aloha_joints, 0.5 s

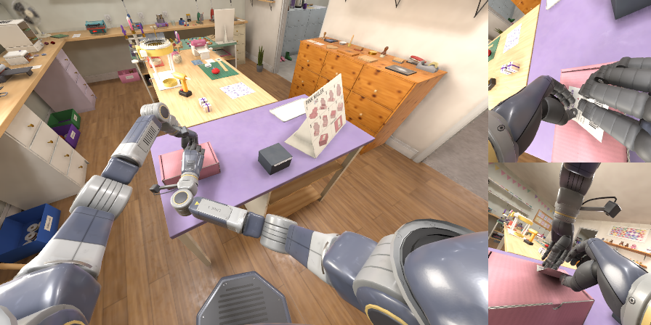R joints -29 39 -40 57 -67 -69 100, 612 125 925, 80 -2 -59, 58 -18 79, 30, tips 17 25 125, 21 69 126, 4 69 125, -13 70 122, -27 72 109. L joints 13 71 -49 36 58 -75 -30, 673 144 894, -17 14 -98, -71 67 22, 10, tips 15 -35 124, 21 -60 125, 4 -60 125, -12 -60 122, -28 -62 109. Torso joints 570. Base. Head -10 49. Camera 111 -12 1428, 64 -11 -76, -17 -99 0
[0.221, 1.233, -0.852, 0.632, 1.010, -1.302, -0.524, 0.10, 0.015, -0.035, 0.124, 0.021, -0.060, 0.125, 0.004, -0.060, 0.125, -0.012, -0.060, 0.122, -0.028, -0.062, 0.109, -0.510, 0.679, -0.700, 0.988, -1.172, -1.202, 1.741, 0.31, 0.017, 0.025, 0.125, 0.021, 0.069, 0.126, 0.004, 0.069, 0.125, -0.013, 0.070, 0.122, -0.027, 0.072, 0.109, 0.570, 0.000, 0.000, 0.000, -0.166, 0.856]

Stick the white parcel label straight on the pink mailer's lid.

[0.218, 1.231, -0.855, 0.622, 1.009, -1.300, -0.529, 0.13, 0.016, -0.034, 0.124, 0.022, -0.064, 0.127, 0.004, -0.059, 0.125, -0.012, -0.060, 0.122, -0.028, -0.062, 0.109, -0.509, 0.678, -0.699, 0.993, -1.170, -1.201, 1.735, 0.30, 0.015, 0.025, 0.124, 0.021, 0.069, 0.126, 0.004, 0.069, 0.125, -0.013, 0.070, 0.122, -0.027, 0.072, 0.109, 0.570, 0.000, 0.000, 0.000, -0.164, 0.856]
